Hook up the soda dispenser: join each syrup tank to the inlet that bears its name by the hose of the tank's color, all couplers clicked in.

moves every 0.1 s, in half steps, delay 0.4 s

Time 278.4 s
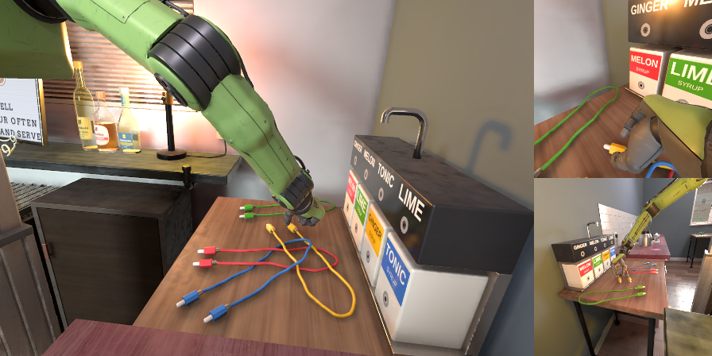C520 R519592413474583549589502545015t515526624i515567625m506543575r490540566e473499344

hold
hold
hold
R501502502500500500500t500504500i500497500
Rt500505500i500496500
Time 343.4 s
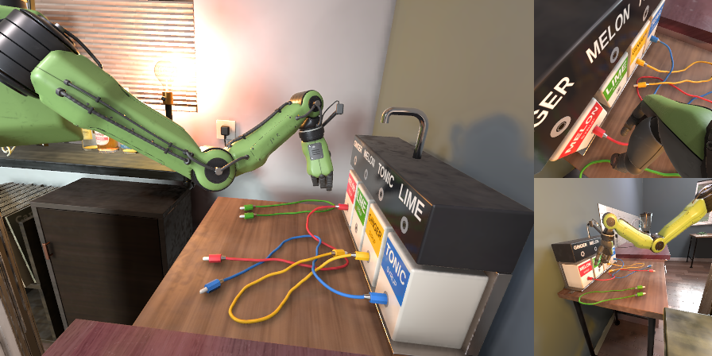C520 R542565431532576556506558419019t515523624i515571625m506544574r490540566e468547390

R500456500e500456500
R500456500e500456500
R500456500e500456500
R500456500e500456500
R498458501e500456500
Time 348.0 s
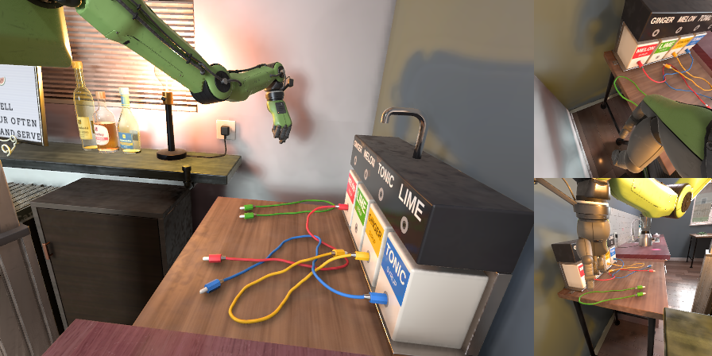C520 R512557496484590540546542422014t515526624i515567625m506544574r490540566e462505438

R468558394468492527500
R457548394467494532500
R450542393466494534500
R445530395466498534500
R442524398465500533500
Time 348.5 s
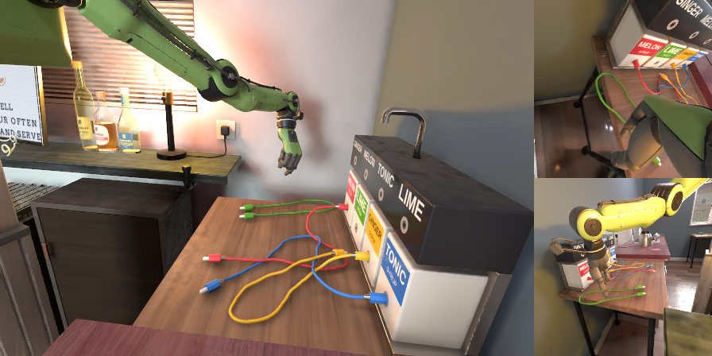C520 R513576474467593518549533419014t515526625i515567625m506544575r490540566e465505434

R444518410468504529500
R450514425471506524500
R460512445475508512500
R468514461480510503500
R481510479
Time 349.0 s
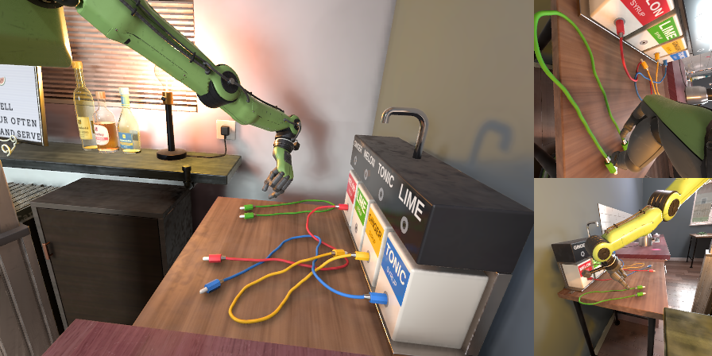C520 R500586446441580490544522413014t515526625i515567625m506544575r490540566e465509429

R493504492496502500500
hold
hold
hold
hold
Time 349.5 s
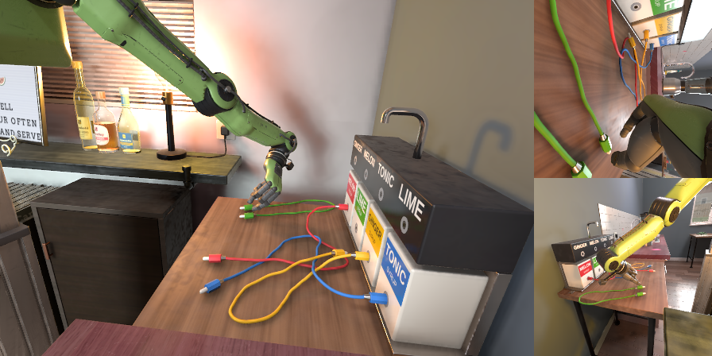C520 R490589432432571481536509407014t515526625i515567625m506544575r490540566e464513426

R496506500499502498500
R493512498498504494500
R490518497496506489500
R490522497494508485500
R490522497496508484500
R496520500497508486500
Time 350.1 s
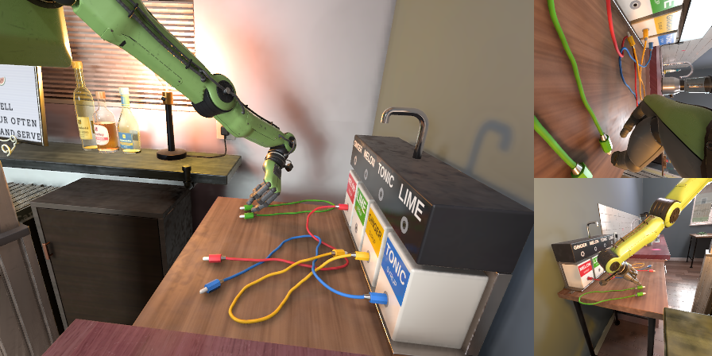C520 R489590432433571480535508407014t515526625i515567625m506544575r490540566e463514426

R498518501499504487500
R501514502500502489500
R503508501502498493500
R507502502502498495500
hold
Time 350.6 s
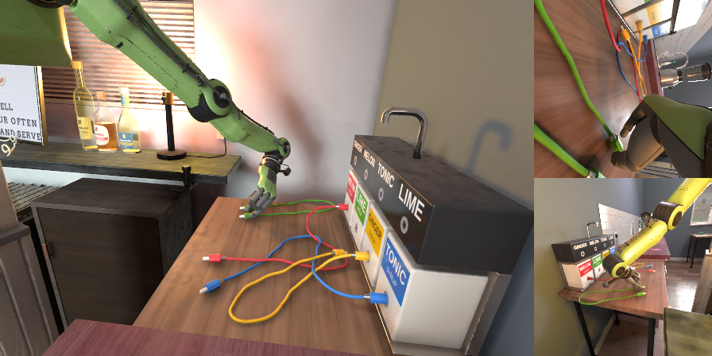C520 R488595432441578482529500404014t515526625i515567625m506544575r490540566e461517425

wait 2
Rt501505500i500497501
Rt500506500
Rt500506500i500495500
R500500500t501506500i501493500
Rt501505500i501493500
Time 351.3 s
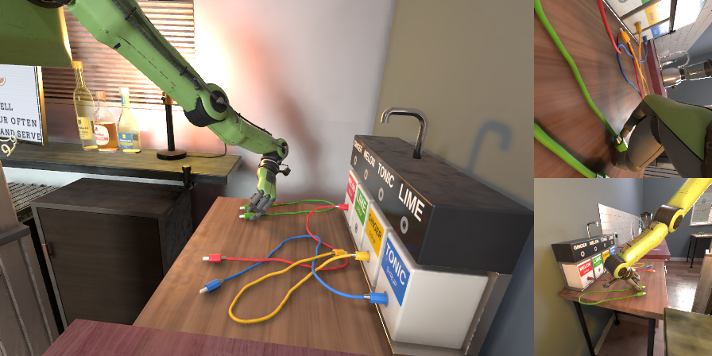C520 R489597432445582483530500405014t514526625i515567625m506544575r490540566e459519423

Rt500502499i500497499
Rt501513496i502487495m500500498r500500498
Rt502523491i504477490m500500497r500500497
R500498500t502520493i503482493
R503490501500500506500t502515495i502487496m500500497r500500497
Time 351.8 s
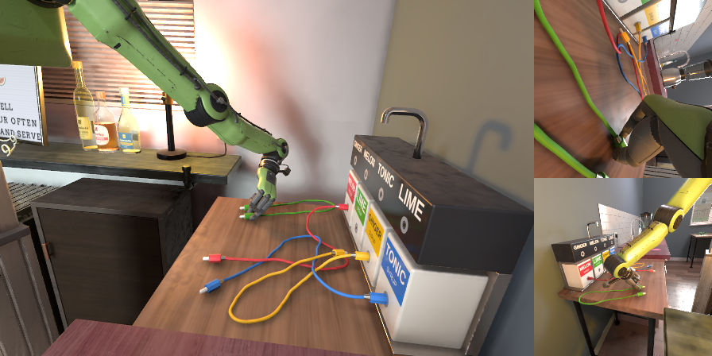C520 R489597432445582483530500405006t515532625i515563627m506544575r490540566e460519423

R504480500501498513500m500500497r500500497
R506470504503494518500m500500497r500500497
R506466504504490522500t501514495m500500497r500500497
R507466502505488524500
R506472500505490519500m500500497r500501497
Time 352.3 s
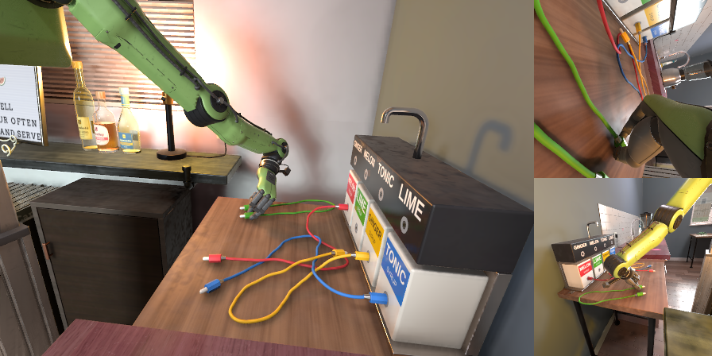C520 R489596432443580483530501405004t515533624i515561625m506544571r490540563e461517424

R503484501502494512500
Rm500500497r500501498
hold
Rm500500497r499501499
R502500499501498502500
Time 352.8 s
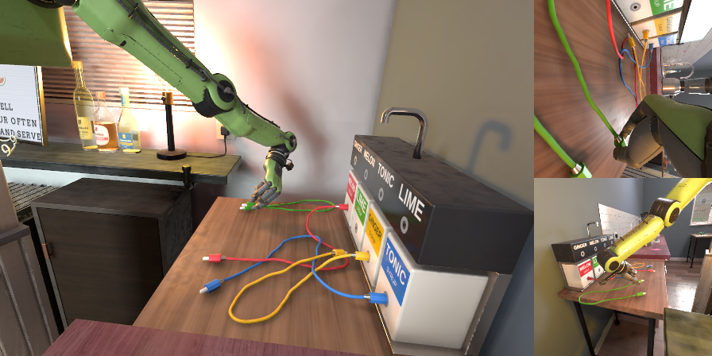C520 R490588432432570480537510407004t515534624i515561626m507544567r490540559e464513426

R515498494508490505500
R532496488514480510500t501513496i502486495m500501499r500501499
R546494480520470514500
R555492477524464519500
R559488475525458520500
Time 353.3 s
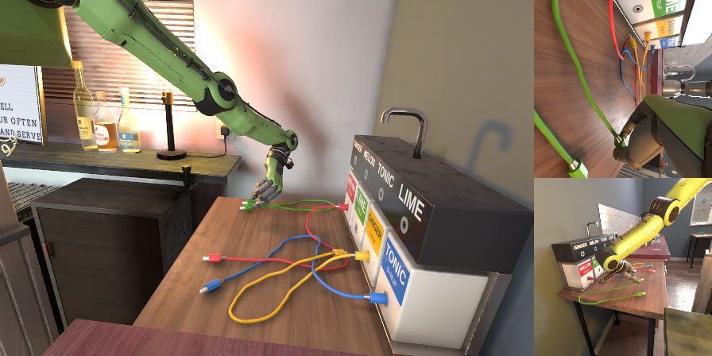C520 R491587432430569480538512408004t515534624i515561626m507544563r489542557e465513426

R560486473525452520500
R558482472520448520500t502517494i503483494
R554480473519448521500t502515495i503485495
R548478473514448520500t502518493i503482493
R544476475512448521500t501515495i502485495
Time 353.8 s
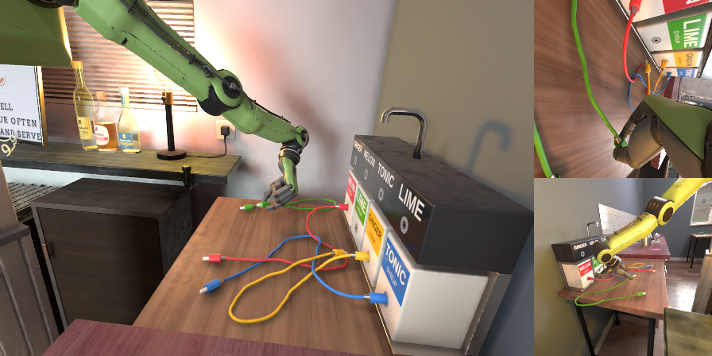C520 R502585427428563473557533425005t515533624i515561625m507545562r490543556e468512421

R540474476508446521500t501513496i502486495
R536472478506446521500
R528472479502446521500
R523472483500448522500t501514496
R516474485497454520500
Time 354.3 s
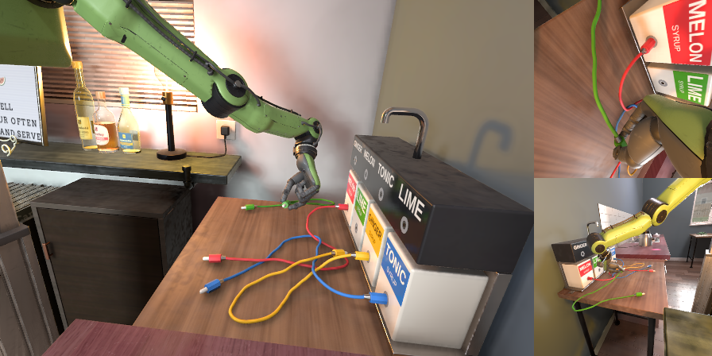C520 R517579418436555447576556467005t515533624i515561625m507545562r490543556e473511412

R511476489496460519500
R505482492497468514500
R502486495496476512500
R500492496498486507500
R499496498499494503500
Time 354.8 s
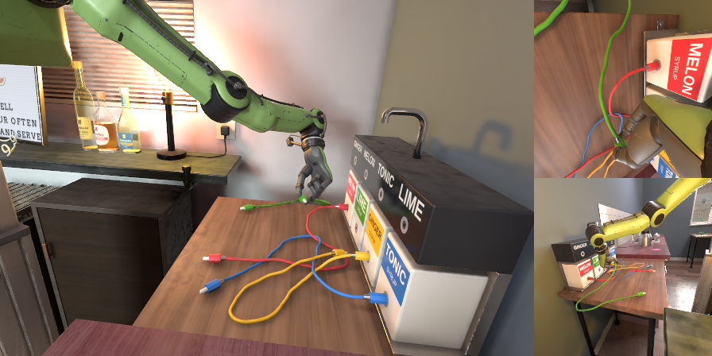C520 R524573413454547425572569499005t515533624i516561625m507545562r490543556e473513406

R500498500
hold
hold
hold
R500506500e500506500
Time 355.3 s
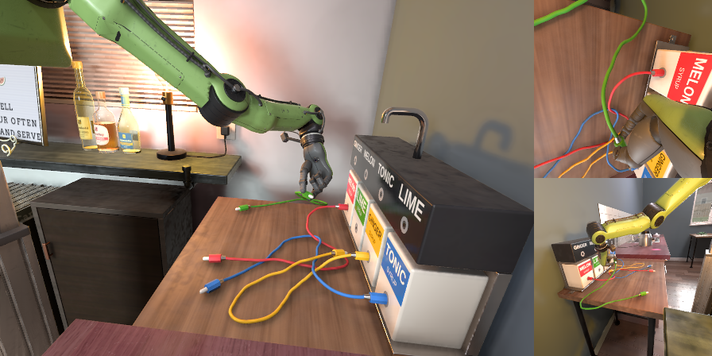C520 R525569411466542416565575511005t515533624i516561625m507545562r490543556e473515403

R500522500e500520500
R500538500e501536502
R499548503e499544503
R501548502e501546502
R500540500e500544500
R500524500e502530499
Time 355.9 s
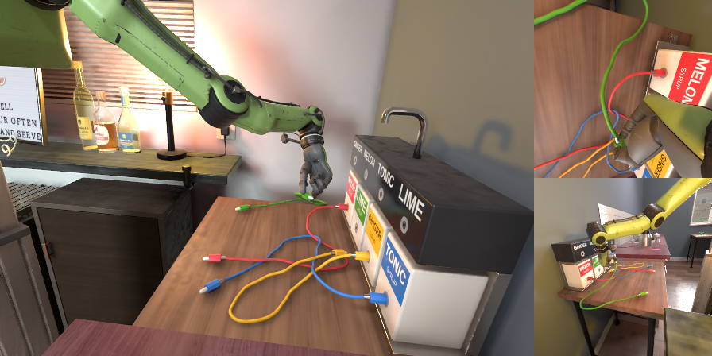C520 R525571411465542416565575510005t515533624i516561625m507545562r490543556e473516403

hold
hold
hold
hold
hold
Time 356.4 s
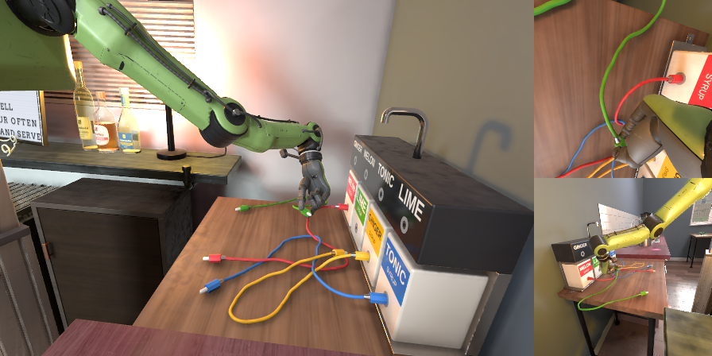C520 R525582411465542416565575510005t515533624i516561625m507545562r490543556e473527403

R499500498500490504500
R501496497498476507500
R516474496498462505500
R535450495498454505500
R547442495496448506500
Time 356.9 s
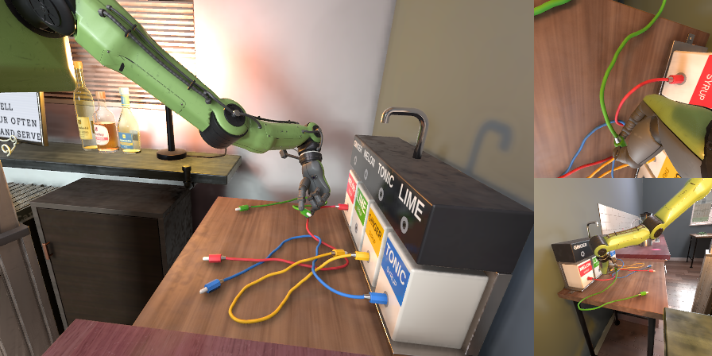C520 R525582411466542416565575511005t515533624i516561625m507545562r490543556e473527403

R545454494493446509500
R531484492488446513500
R517514489486448518500
R506540487483450524500
R501552487484452525500
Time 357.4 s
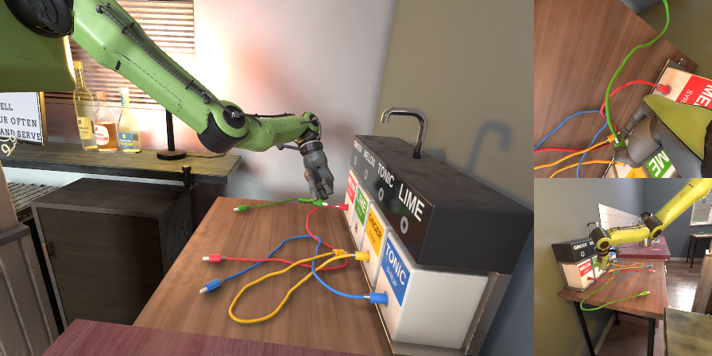C520 R535572410501537407551580532005t515533624i516561625m507545562r490543556e474528396

R501558485483454524500
R505556485487460522500
R518546487489468517500
R531534490494476513500
R534518493498486507500t500516495i502485495
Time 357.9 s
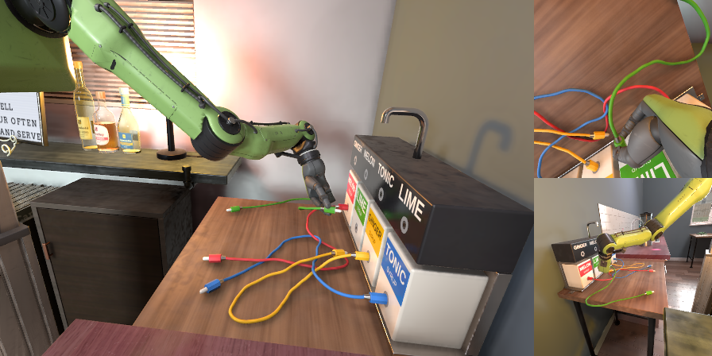C520 R538579407533529410521591536005t515533624i516561625m507545562r490543556e472531392

R529508497
R519500499t500514495i502487495
R506498500502500499500i502486495
hold
Rt500513496
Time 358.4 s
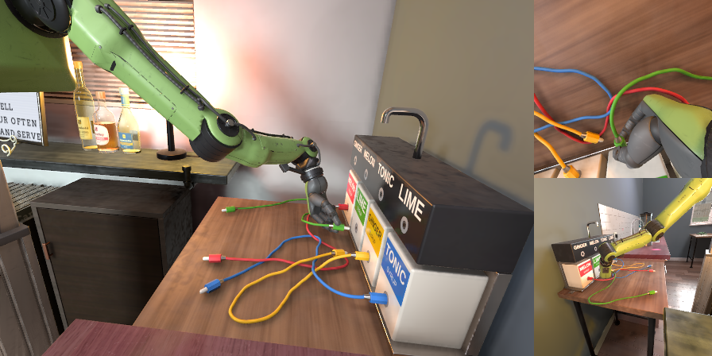C520 R545588404549528417502594533005t515533624i515561625m507545562r490543556e470532393

R500500500500498500500
R503500501499490498500
R505500502500482496500
R504500500500486496500
R504500499
R504500500500498500500
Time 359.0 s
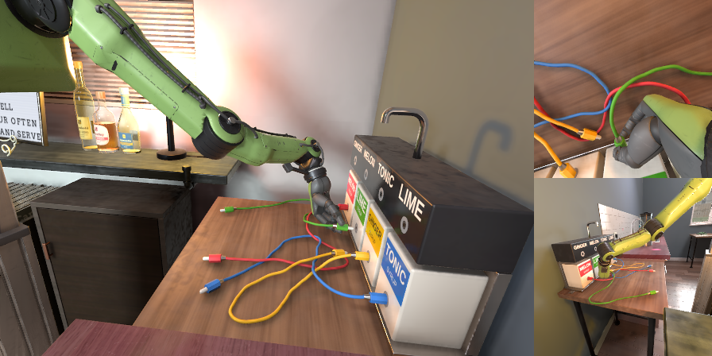C520 R547588404549528418503594534005t515533624i515561625m507545562r490543556e471531394

R506500500
R509498501
R510498498
hold
Rt500515495i503485495
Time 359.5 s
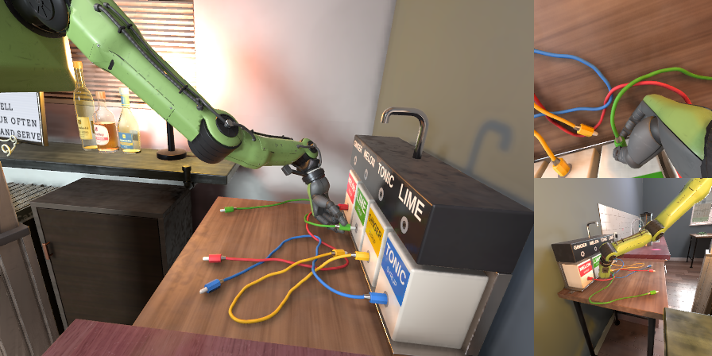C520 R548588405557527422502594534005t515533624i515561625m507545562r490543556e471532391

Rt500518494i503482493
Rt501521492i504479491
Rt502527489i505473488
R506500500502500499500t503533484i506468483
R510500498t503535483i506466482
